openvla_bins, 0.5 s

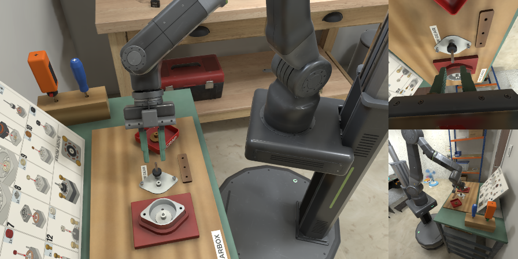R -91 61 779, 8 97 22, 99 -10 9, 26. Base. Camera 1564, 0 -68 -73

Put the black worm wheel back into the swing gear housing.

129 135 135 128 128 128 61 128 128 128
